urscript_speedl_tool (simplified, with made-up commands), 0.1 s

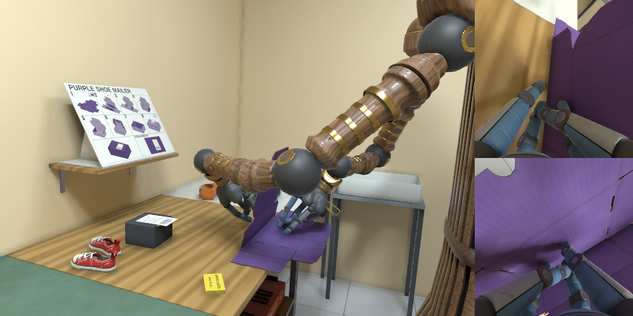R 210 447 1232, -56 83 6, -82 -56 10, 0, tips 0 28 160, 26 7 188, -1 37 191, -35 9 189. L 67 385 1248, 57 69 45, 54 -73 42, 0, tips 0 -28 160, 32 -5 190, -1 -35 190, -29 -5 190. Base. Camera 471, 1 16 99, 100 -3 0

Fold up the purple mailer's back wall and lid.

right: speedl(in_tool([0.006, 0.003, 0.004, -0.22, -0.19, 0.22]), a=5)
right: rq_move(255)
right: set_thumb([0.000, 0.000, 0.000])
right: set_index([0.010, -0.002, -0.002])
right: set_middle([0.000, 0.000, 0.000])
right: set_ring([-0.015, -0.008, 0.005])
left: speedl(in_tool([-0.015, 0.038, 0.050, 0.36, 0.00, 0.00]), a=5)
left: rq_move(255)
left: set_thumb([0.000, 0.000, 0.000])
left: set_index([0.000, 0.000, 0.000])
left: set_middle([0.000, 0.000, 0.000])
left: set_ring([-0.005, 0.010, 0.000])
set_base([0.000, 0.000, 0.00])
